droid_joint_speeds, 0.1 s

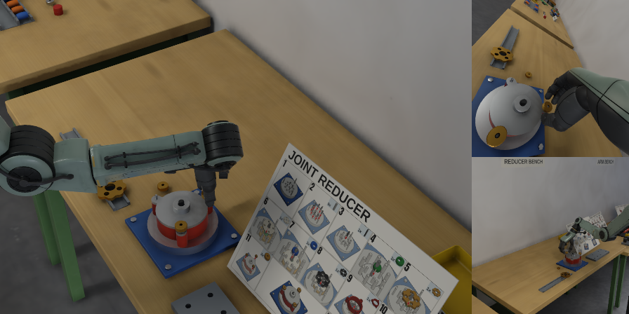R joints -17 39 56 37 -93 -86, 628 298 914, 0 0 -100, -27 96 0, 33, tips 19 30 148, 31 82 149, 7 82 150, -14 50 72. Torso joints 730. Base. Camera 845 -795 1975, -11 75 -66, 99 14 0

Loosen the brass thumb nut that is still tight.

[0.00, 0.01, -0.02, 0.00, 0.01, 0.00, 0.71, 0.000, 0.000, 0.000, 0.000, 0.000, 0.000, 0.000, 0.000, 0.000, 0.000, -0.004, 0.016, 0.000, 0.000, 0.000, 0.00]
